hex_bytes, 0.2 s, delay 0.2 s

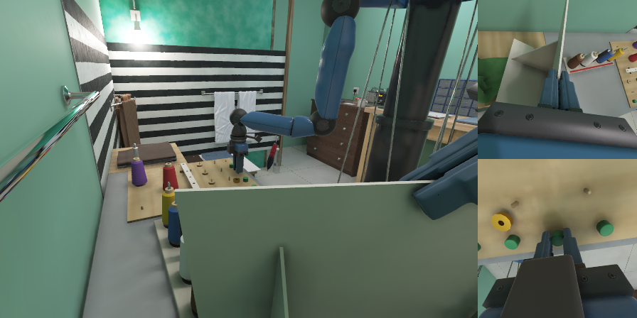R 3 411 963, 0 100 1, -41 -1 91, 21. L 152 90 168, -72 69 10, -4 -18 98, 7. Base. Camera 443, 1 36 93, 100 -2 0

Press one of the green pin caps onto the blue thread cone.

9616A2710800800800FEE800800800800800800FFF800800800
